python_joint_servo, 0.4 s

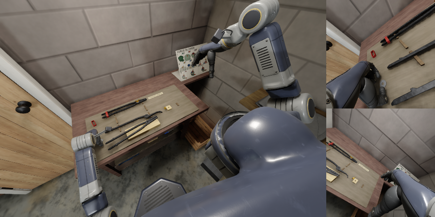R joints 87 85 -46 99 86 -97 8, 407 -432 393, 0 0 -100, 100 0 0, 96, tips 15 -12 123, 21 106 124, 4 106 125, -13 107 122, -28 104 102. L joints -25 15 20 89 -13 -67 14, 536 156 18, 0 0 -100, -99 -14 0, 16, tips 17 -25 107, 17 -69 108, 6 -43 74, -10 -40 66, -22 -40 60. Torso joints 651. Base. Camera 99 -41 668, 55 -32 -77, -51 -86 0
right.servo_j([1.512, 1.492, -0.807, 1.729, 1.493, -1.701, 0.147])
right.gripper.move(0.096)
right.move_thumb(0.015, -0.012, 0.123)
right.move_index(0.021, 0.106, 0.124)
right.move_middle(0.004, 0.106, 0.125)
right.move_ring(-0.013, 0.107, 0.122)
right.move_little(-0.028, 0.104, 0.102)
left.servo_j([-0.436, 0.270, 0.347, 1.547, -0.235, -1.170, 0.239])
left.gripper.move(0.016)
left.move_thumb(0.017, -0.025, 0.107)
left.move_index(0.017, -0.069, 0.108)
left.move_middle(0.006, -0.043, 0.074)
left.move_ring(-0.010, -0.040, 0.066)
left.move_little(-0.022, -0.040, 0.060)
torso.move(0.651)
base.move(0.000, 0.000, 0.000)

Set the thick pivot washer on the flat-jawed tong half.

left.servo_j([-0.437, 0.257, 0.346, 1.527, -0.235, -1.138, 0.249])
left.move_thumb(0.017, -0.025, 0.106)
left.move_little(-0.021, -0.040, 0.060)
